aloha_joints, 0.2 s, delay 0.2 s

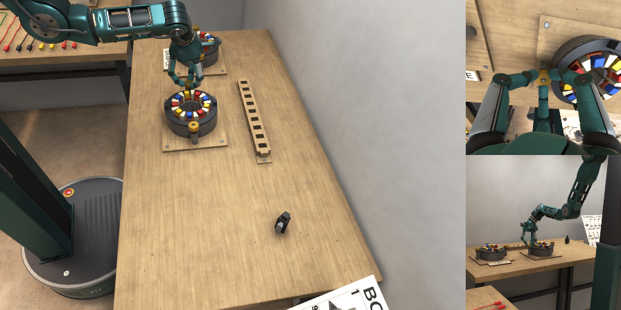R joints 4 17 75 36 -76 112, 508 34 84, -1 -1 -100, -50 -87 1, 22, tips 0 -19 151, 17 10 151, -17 10 151. Torso joints 844. Base. Camera 387 -712 665, 22 58 -78, 95 -30 5
[0.067, 0.298, 1.308, 0.632, -1.321, 1.961, 0.15, 0.000, -0.019, 0.151, 0.017, 0.010, 0.151, -0.017, 0.010, 0.151, 0.844, 0.000, 0.000, 0.000]

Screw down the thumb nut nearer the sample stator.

[-0.030, 0.178, 1.481, 0.218, -0.986, 2.798, 0.06, 0.000, -0.020, 0.151, 0.017, 0.010, 0.152, -0.017, 0.010, 0.152, 0.844, 0.000, 0.000, 0.000]
